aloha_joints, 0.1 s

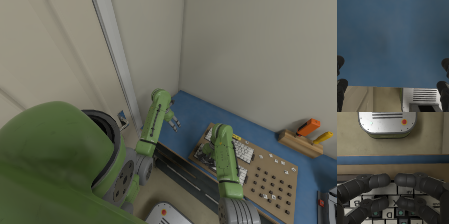R joints -29 9 38 49 135 136 69, 449 34 27, -22 0 -98, 0 100 0, 4, tips 18 -10 130, 18 10 130, -18 13 134, -18 -13 134. L joints 21 -25 77 60 48 -124 114, 490 333 133, 21 0 -98, 0 -100 0, 126, tips 18 74 147, 18 -74 147, -18 -74 147, -18 74 147. Torso joints 796. Base. Camera 97 47 790, 53 38 -76, 58 -81 0
[0.360, -0.440, 1.340, 1.039, 0.830, -2.166, 1.987, 1.00, 0.018, 0.074, 0.147, 0.018, -0.074, 0.147, -0.018, -0.074, 0.147, -0.018, 0.074, 0.147, -0.499, 0.155, 0.660, 0.861, 2.361, 2.376, 1.199, 0.03, 0.018, -0.010, 0.130, 0.018, 0.010, 0.130, -0.018, 0.013, 0.134, -0.018, -0.013, 0.134, 0.796, 0.000, 0.000, 0.000]

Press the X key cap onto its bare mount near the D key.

[0.361, -0.449, 1.344, 1.046, 0.831, -2.168, 1.988, 1.00, 0.018, 0.074, 0.147, 0.018, -0.074, 0.147, -0.018, -0.074, 0.147, -0.018, 0.074, 0.147, -0.441, 0.078, 0.747, 0.902, 2.299, 2.477, 1.194, 0.19, 0.018, -0.021, 0.131, 0.018, 0.020, 0.130, -0.018, 0.025, 0.132, -0.018, -0.025, 0.133, 0.797, 0.000, 0.000, 0.000]
